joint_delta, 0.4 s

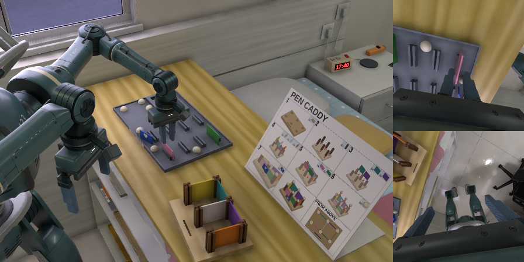R joints 125 21 -89 100 -56 96 -98, 352 -27 332, 0 0 -100, 0 -100 0, 110. L joints 67 103 -78 120 90 -79 -20, 292 468 83, 0 0 -100, -61 -79 0, 20. Torso joints 410. Base. Camera 799 -563 980, -29 74 -60, 93 37 1

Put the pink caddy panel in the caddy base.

R500499500500500500500500 L520496453496480520508500 B500500500
